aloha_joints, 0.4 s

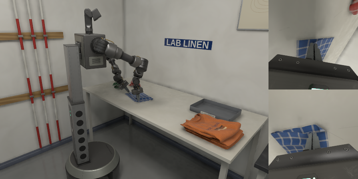R joints 66 9 -113 76 -56 -25 69, 494 -92 20, 15 -1 -99, -99 5 -15, 2. L joints 63 26 -125 98 -12 -57 40, 500 159 34, 59 -8 -81, 81 -4 59, 2. Torso joints 904. Base. Camera -388 -1642 736, 45 83 -32, 88 -47 1
[1.105, 0.449, -2.180, 1.704, -0.207, -0.998, 0.693, 0.02, 1.152, 0.150, -1.969, 1.326, -0.972, -0.434, 1.210, 0.02, 0.904, 0.000, 0.000, 0.000]

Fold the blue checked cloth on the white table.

[1.084, 0.440, -2.213, 1.722, -0.149, -1.057, 0.672, 0.00, 1.139, 0.202, -1.975, 1.425, -0.966, -0.500, 1.246, 0.00, 0.904, 0.000, 0.000, 0.000]
